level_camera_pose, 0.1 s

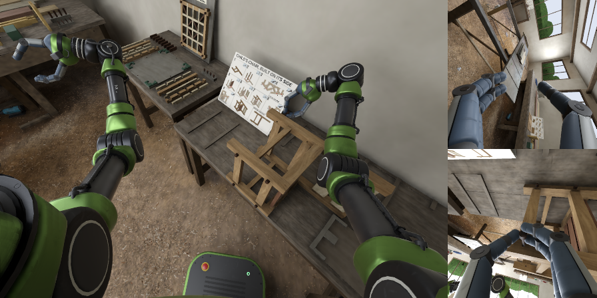R 269 556 570, -50 85 -16, 68 27 -68, 3, tips 0 -12 145, 12 6 146, -12 10 146. L -607 338 547, -87 26 -43, -36 -91 19, 51, tips 0 35 145, 12 -34 146, -12 -34 147. Base. Head 8 55. Camera 1630, 0 82 57, 100 0 0
R567639393450585484568527432003t500500500i500500500m500500500 L348585387413526457464409519051t500500500i500500500m500500500 B500500500 E500500

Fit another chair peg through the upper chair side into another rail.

R566639391450585484568527431000t500504499i500497499m500493497 L348584387413526457464409519052
